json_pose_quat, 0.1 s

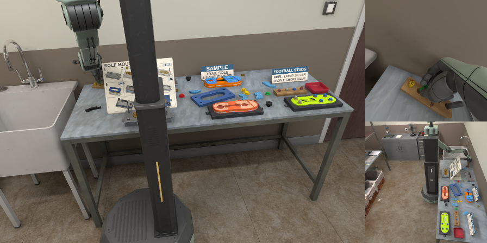R 262 -732 59, 1 0 -100, -26 -97 0, 6, tips 20 44 149, 31 69 150, 8 71 150, -13 50 70. Base. Camera -174 1000 825, -7 -82 -57, -99 11 -4
{"arm": {"position": [0.262, -0.732, 0.059], "rotation": [0.001, 0.991, -0.130, 0.003], "gripper": 0.006, "thumb": [0.020, 0.044, 0.149], "index": [0.031, 0.069, 0.150], "middle": [0.008, 0.071, 0.150], "ring": [-0.013, 0.050, 0.070]}, "base": [0.000, 0.000, 0.000]}

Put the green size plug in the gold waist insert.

{"arm": {"position": [0.255, -0.723, 0.084], "rotation": [0.005, 0.990, -0.139, 0.004], "gripper": 0.000, "thumb": [0.021, 0.055, 0.146], "index": [0.029, 0.063, 0.148], "middle": [0.008, 0.066, 0.148], "ring": [-0.013, 0.050, 0.068]}}
